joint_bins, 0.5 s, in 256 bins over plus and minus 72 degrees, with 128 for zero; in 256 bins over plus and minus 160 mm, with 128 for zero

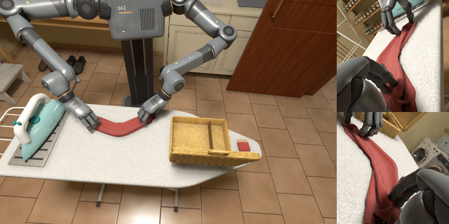R joints 10 93 -37 125 73 -21 4, 498 -289 900, 11 8 -99, 78 61 14, 50, tips 16 14 123, 27 80 125, 6 80 125, -16 80 121. L joints 58 52 -75 113 64 -35 7, 522 -21 900, 5 -12 -99, -36 92 -13, 55, tips 16 -11 123, 27 -83 125, 6 -83 124, -16 -83 121. Torso joints 674. Base. Camera 997 -73 1607, -55 18 -81, 23 97 5

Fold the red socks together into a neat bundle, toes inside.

128 127 128 128 127 128 128 54 129 149 124 127 117 126 128 122 127 129 124 128 128 127 128 127 128 128 128 59 130 104 123 127 140 126 128 135 127 128 133 128 128 128 128 128
